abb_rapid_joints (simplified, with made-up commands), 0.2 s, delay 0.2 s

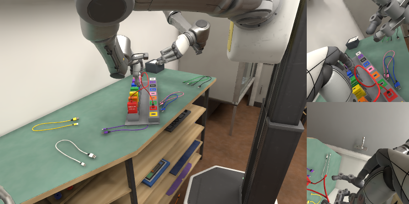R joints 85 31 -120 144 -25 -79 39, 404 75 1119, 87 20 -44, -22 97 0, 11, tips 15 31 134, 16 70 136, 7 47 80, -11 44 71. L joints 82 69 -115 118 -18 10 93, 484 111 1040, -5 -22 -97, -24 95 -20, 42, tips 12 -11 130, 16 -91 132, 7 -47 80, -11 -43 71. Torso joints 848. Base. Camera 127 865 1373, 33 -82 -48, -94 -35 -4
T_ROB_R: MoveAbsJ [85.2,30.6,-120.1,144.3,-24.5,-79.0,39.3], v10, fine, tool0;
T_ROB_R: g_MoveTo 11.0;
T_ROB_R: Set_thumb [15.3,31.0,134.0];
T_ROB_R: Set_index [16.5,69.5,135.7];
T_ROB_R: Set_middle [6.8,46.8,80.2];
T_ROB_R: Set_ring [-10.8,43.6,71.2];
T_ROB_L: MoveAbsJ [82.1,68.6,-115.3,117.6,-17.9,10.4,92.9], v10, fine, tool0;
T_ROB_L: g_MoveTo 41.6;
T_ROB_L: Set_thumb [12.4,-11.0,130.4];
T_ROB_L: Set_index [16.3,-90.8,131.7];
T_ROB_L: Set_middle [6.6,-47.0,80.2];
T_ROB_L: Set_ring [-11.0,-43.5,71.3];
Set_torso [848.0];
Set_base [0.0,0.0,0.0];

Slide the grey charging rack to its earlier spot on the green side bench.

T_ROB_R: g_MoveTo 10.9;
T_ROB_R: Set_thumb [15.5,31.0,134.1];
T_ROB_R: Set_index [16.4,69.3,135.6];
T_ROB_R: Set_middle [7.0,47.1,80.3];
T_ROB_R: Set_ring [-10.8,43.2,70.6];
T_ROB_L: MoveAbsJ [87.6,71.4,-117.3,119.1,-17.4,13.2,95.0], v150, fine, tool0;
T_ROB_L: g_MoveTo 41.8;
T_ROB_L: Set_thumb [13.0,-10.8,130.5];
T_ROB_L: Set_index [16.3,-90.8,130.9];
T_ROB_L: Set_middle [6.6,-47.0,80.7];
T_ROB_L: Set_ring [-11.0,-43.5,71.4];
Set_base [-0.2,0.1,0.0];
